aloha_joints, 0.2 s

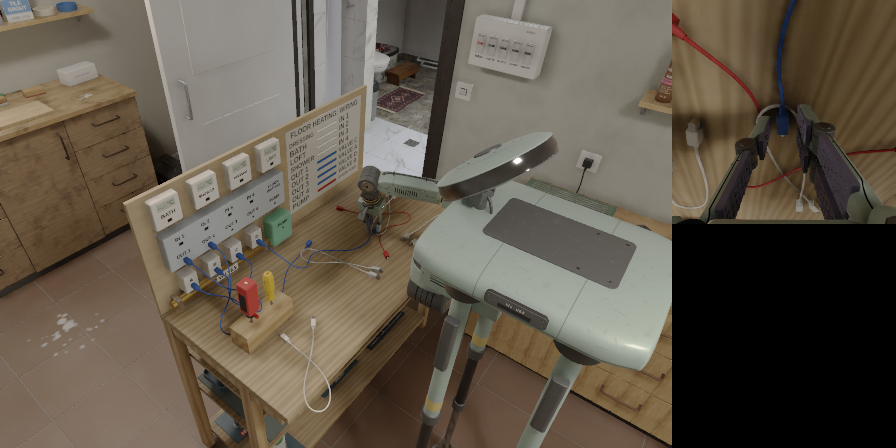R joints 88 96 -85 112 83 -97 105, 625 -303 840, 4 -26 -97, 99 14 0, 27. Torso joints 594. Base. Camera -125 860 1919, 49 -62 -62, -78 -63 1
[1.536, 1.683, -1.476, 1.952, 1.456, -1.687, 1.831, 0.23, 0.594, 0.000, 0.000, 0.000]

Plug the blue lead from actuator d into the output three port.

[1.539, 1.668, -1.492, 1.960, 1.435, -1.677, 1.834, 0.23, 0.594, 0.000, 0.000, 0.000]
